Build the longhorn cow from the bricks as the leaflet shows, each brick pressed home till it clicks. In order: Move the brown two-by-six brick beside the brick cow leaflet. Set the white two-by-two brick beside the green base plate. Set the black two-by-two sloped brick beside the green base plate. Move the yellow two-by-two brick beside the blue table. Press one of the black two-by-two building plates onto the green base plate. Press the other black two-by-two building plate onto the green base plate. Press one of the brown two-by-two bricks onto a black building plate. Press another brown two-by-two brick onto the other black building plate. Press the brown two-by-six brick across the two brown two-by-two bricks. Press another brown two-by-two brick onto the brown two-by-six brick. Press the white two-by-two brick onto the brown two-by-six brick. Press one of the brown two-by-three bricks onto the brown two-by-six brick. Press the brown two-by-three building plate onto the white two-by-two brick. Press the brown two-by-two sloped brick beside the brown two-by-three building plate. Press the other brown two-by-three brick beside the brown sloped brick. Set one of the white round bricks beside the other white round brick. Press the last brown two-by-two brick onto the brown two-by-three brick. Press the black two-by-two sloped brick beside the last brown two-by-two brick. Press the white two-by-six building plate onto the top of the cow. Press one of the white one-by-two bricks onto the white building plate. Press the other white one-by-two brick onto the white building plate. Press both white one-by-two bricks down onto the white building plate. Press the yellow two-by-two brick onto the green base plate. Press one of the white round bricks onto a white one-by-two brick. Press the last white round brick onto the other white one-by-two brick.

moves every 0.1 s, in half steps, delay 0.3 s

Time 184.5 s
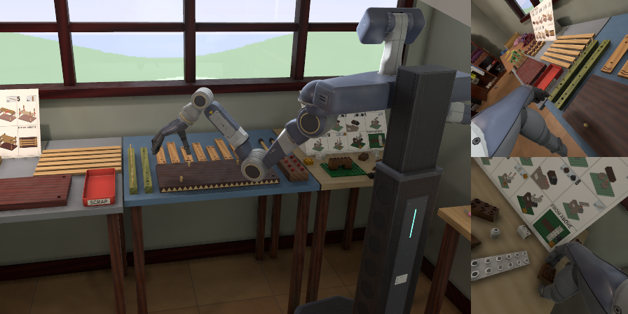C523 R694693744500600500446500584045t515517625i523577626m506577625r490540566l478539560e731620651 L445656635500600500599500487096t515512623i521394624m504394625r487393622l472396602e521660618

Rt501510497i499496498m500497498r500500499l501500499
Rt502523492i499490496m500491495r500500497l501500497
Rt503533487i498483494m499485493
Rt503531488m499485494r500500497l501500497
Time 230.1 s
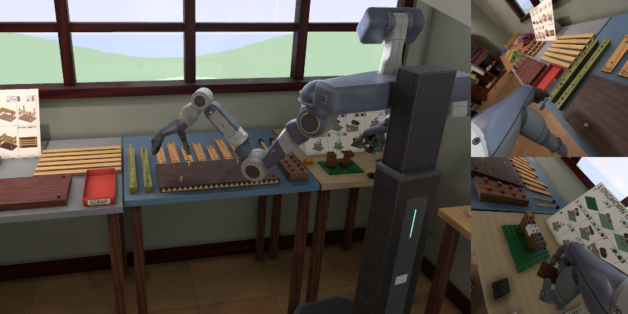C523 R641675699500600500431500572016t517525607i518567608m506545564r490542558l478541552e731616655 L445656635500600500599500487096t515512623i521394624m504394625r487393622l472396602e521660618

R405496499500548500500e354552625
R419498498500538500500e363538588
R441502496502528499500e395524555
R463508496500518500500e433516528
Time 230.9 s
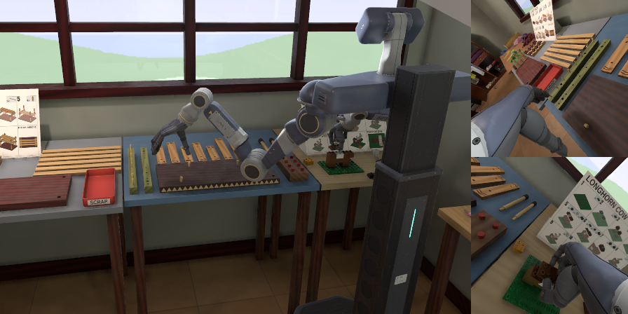C523 R607675699499600500479500598016t517525607i518567608m506545564r490542558l478541552e689637691 L444656635500600500599500487096t515512623i521394624m504394625r487393622l472396602e521661618

R502502499
hold
hold
hold
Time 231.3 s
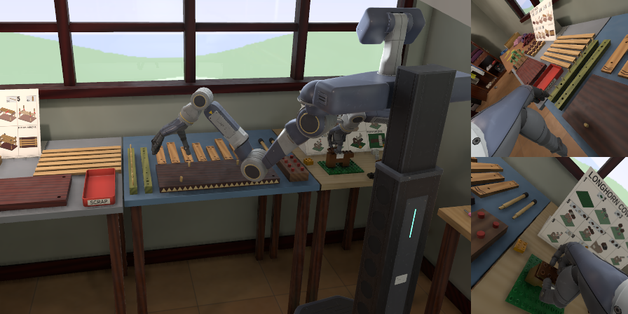C523 R607677699499600501479499598016t517525607i518567608m506545564r490542558l478541552e689637691 L445656635500600500599500487096t515512623i521394624m504394625r487393622l472396602e521660618

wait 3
R503500498493502511500t501508497i501490496m500500501l500500501
R503502498488504517500t502515494i503484492
R503504498492504512500t502521490i504479488r500501500
R503504498t502521490m500500499r500501499l501500499
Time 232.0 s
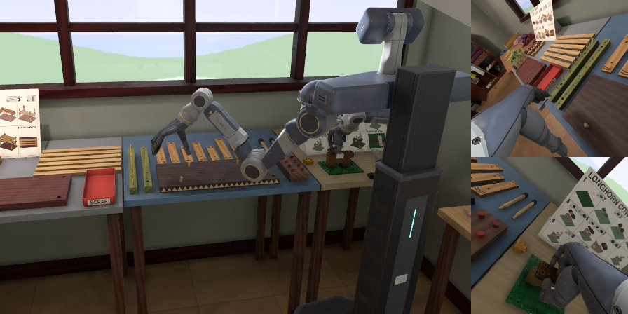C523 R607678699496600499480501598016t517525607i518567608m506545565r490542558l478541552e691638689 L444656635500600500599500487096t515512623i521394624m504394625r487393622l472396602e521660618

R502506499t502523489i503478488m500500498
Rr500501498
R502504499
R502504499
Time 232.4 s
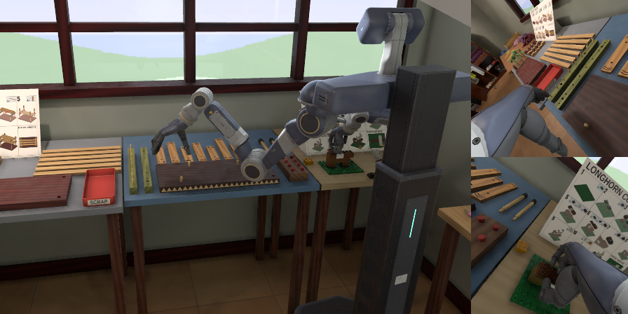C523 R607679698491599495482503598016t518525608i518566608m506545564r490542557l478541552e694640687 L445656635500600500599500487096t515512623i521394624m504394625r487393622l472396602e521660618

hold
hold
hold
Rt501518492i501483491l500501499
Rt500506498i500494498l500501500
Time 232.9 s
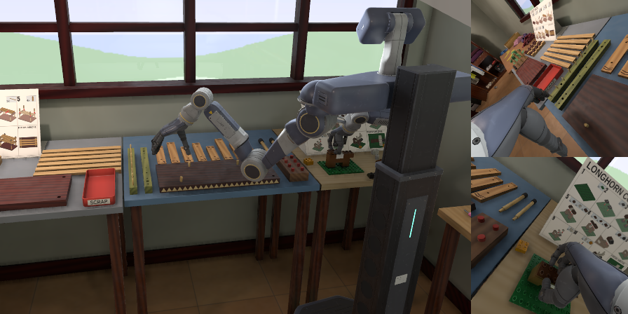C523 R607679699491599495482503598016t518525608i519566608m506545563r490543556l479541551e694640687 L445656635500600500599500487096t515512623i521394624m504394625r487393622l472396602e521660618

R502504499t500499500i501500500l500500501
R502504499500500500500t501497500i501502500l500499501
R502504499t500496501i501504500
Rt500495500i500505500
Rt499498499i499505499m500499505r500498504l501498502
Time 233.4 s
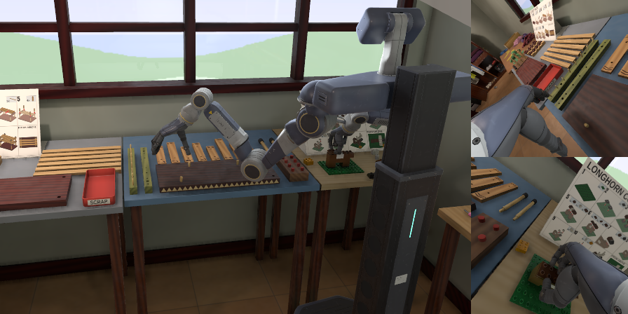C523 R607679699491599495481503598016t517524607i519567608m506545563r490543556l478542552e694640687 L445656635500600500599500487096t515512623i521394624m504394625r487393622l472396602e521661618

Rt499500499m500500506r500499503l501499503
R502496499t499502499i498500500m500500506r500498506
R502488499m500500506r500500504l501499505
R502480499t500504499i499496500m500499505r500499506l501499505
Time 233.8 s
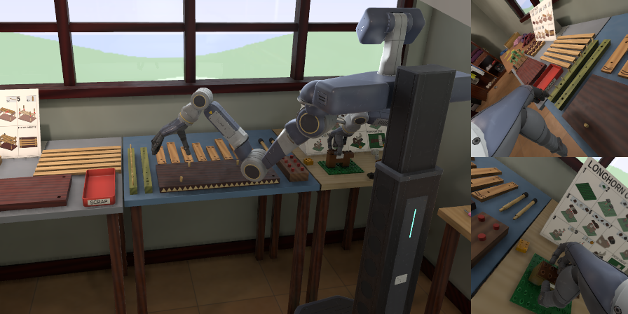C523 R607680698491599495481503598023t517520607i518572608m506544566r490542558l478540553e694641686 L445656635500600500599500487096t515512623i521394624m504394625r487393622l472396602e521660618

R500486497500498497500t500505499i500496499m500500503
R500494497503498495500t501503500i501497500l500500502
R502498499503498495500t501502500i501497500m500500501
R503498498502498496500t501502500i501495500
